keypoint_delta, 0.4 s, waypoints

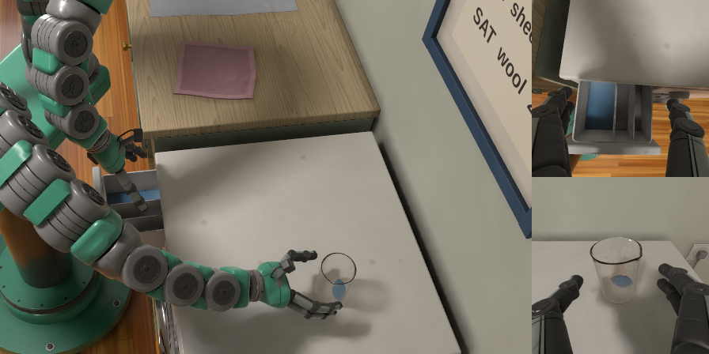R 216 1119 603, 90 34 28, 30 -1 -95, 105, tips 0 -62 146, 12 61 147, -12 61 147. L -173 1130 840, 47 88 6, 21 -5 -98, 126, tips 0 75 146, 12 -74 147, -12 -74 147. Camera 2031, 7 79 61, 100 -9 0

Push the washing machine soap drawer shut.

R428475474504499499498500488t500498500i500502500m500502500 L457513490501504508487501504t500500500m500500500
